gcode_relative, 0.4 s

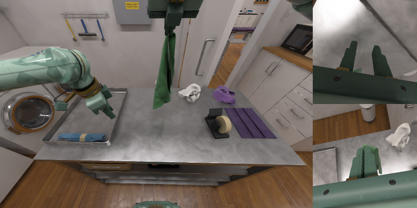R 550 -38 411, 72 0 -70, 0 -100 1, 2. L 434 183 157, 11 -17 -98, 86 51 1, 30. Base. Head 0 45. Camera 163 0 477, 71 0 -71, 0 -100 0

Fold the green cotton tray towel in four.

T1 G91 G1 X16.5 Y18.6 Z12.5 A-0.1 B-1.5 C0.4 S0.0
T2 G91 G1 X15.8 Y-29.6 Z5.0 A-8.4 B-4.5 C11.5 S26.7
